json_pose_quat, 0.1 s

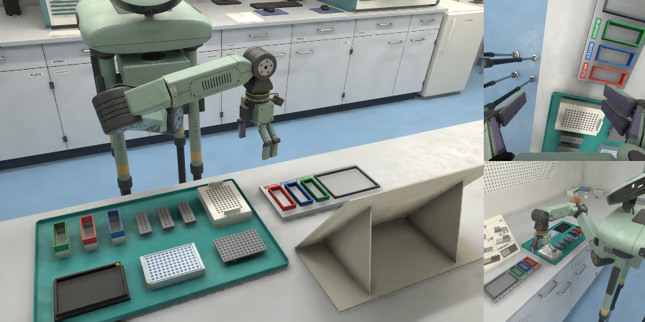R 513 199 1029, 0 1 -100, 98 21 0, 120. Base. Camera 1384 -218 1600, -77 33 -54, 38 92 3
{"arm": {"position": [0.513, 0.199, 1.029], "rotation": [0.003, -0.630, -0.776, -0.002], "gripper": 0.120}, "base": [0.000, 0.000, 0.000]}

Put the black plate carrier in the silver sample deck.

{"arm": {"position": [0.535, 0.155, 1.026], "rotation": [-0.001, -0.744, -0.668, -0.001]}}
